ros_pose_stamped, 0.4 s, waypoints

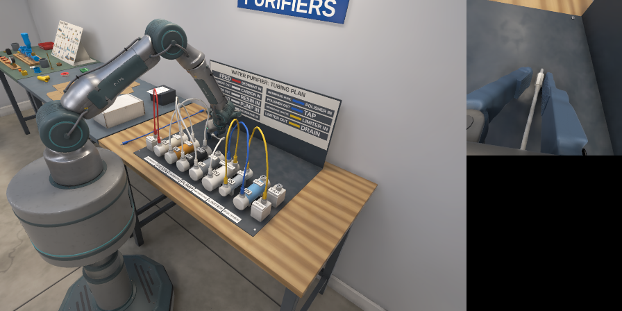R 645 166 19, 16 59 -79, 99 -11 12, 22. Base. Camera 56 -876 727, 46 68 -57, 84 -54 4
pose: {position: {x: 0.6450, y: 0.1659, z: 0.0186}, orientation: {x: -0.693, y: -0.645, z: -0.274, w: 0.170}}
gripper: {position: 0.0224}
base: {forward: 0.0000, left: 0.0000, turn_left: 0.000}

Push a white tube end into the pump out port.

pose: {position: {x: 0.6450, y: 0.1658, z: 0.0180}, orientation: {x: -0.691, y: -0.644, z: -0.279, w: 0.172}}
gripper: {position: 0.0004}
base: {forward: -0.0001, left: 0.0003, turn_left: 0.000}
